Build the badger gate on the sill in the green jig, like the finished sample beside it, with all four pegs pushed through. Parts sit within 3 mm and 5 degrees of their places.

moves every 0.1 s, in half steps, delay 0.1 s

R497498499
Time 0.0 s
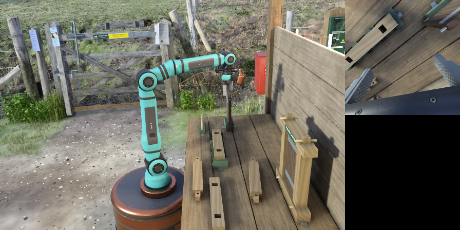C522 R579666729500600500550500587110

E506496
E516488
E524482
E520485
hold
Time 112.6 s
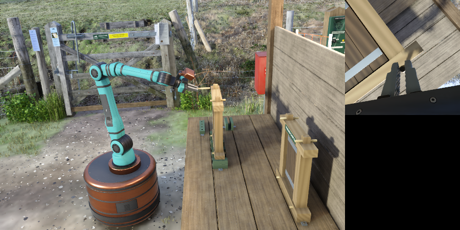C522 R527653722590541513506458590010

R506498502
R516498501
R524498500
R532498498
R542496497500498500500
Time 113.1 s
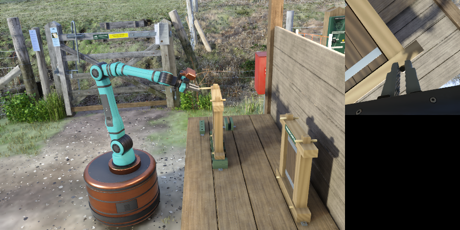C522 R530654721590541513506458590010

R554496494500496502500
R564496494
R568496494
R560496496
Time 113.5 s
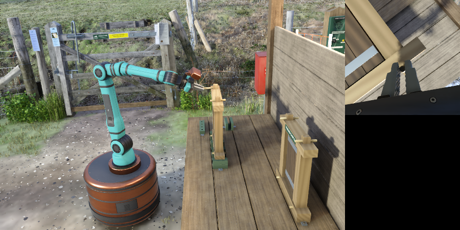C522 R538653720589542514505458590010

R550496499
R536496500
R524498499
hold
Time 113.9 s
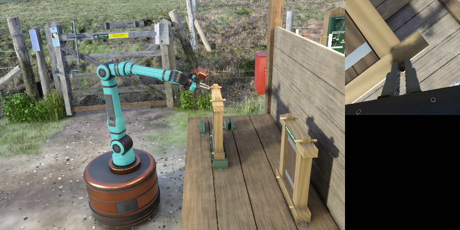C522 R546653720589542514505458590010

hold
hold
hold
R498496502500500500515
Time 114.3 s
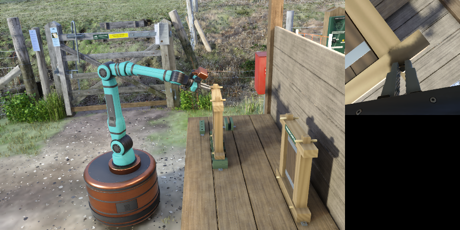C522 R548653720589542515505458590010

hold
hold
R498498500
R496498500500500500506
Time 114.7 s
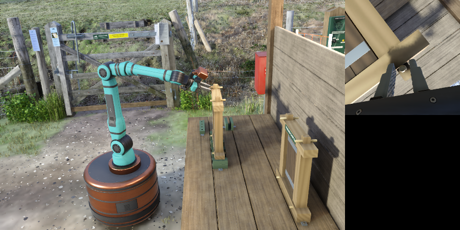C522 R548653720589542515505458590025

R480494499
R458490498500500500514
R427486492500500506500
R405490485501500516524
